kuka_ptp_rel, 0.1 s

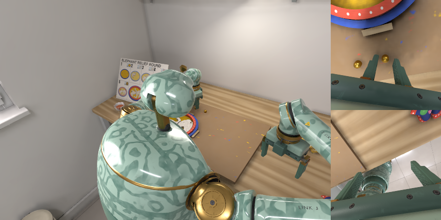R joints 131 56 -96 125 -108 116 -150, 417 -228 996, 0 0 -100, 0 -100 0, 110. L joints 72 49 -43 80 114 -134 -124, 582 396 843, 1 -1 -100, 21 98 -1, 34. Torso joints 208. Base. Camera -104 -430 1597, 40 71 -58, 81 -57 -13

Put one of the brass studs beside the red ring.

L: PTP_REL {A1 -0.61, A2 0.04, A3 0.22, A4 0.13, A5 -0.60, A6 0.58, A7 -0.45}
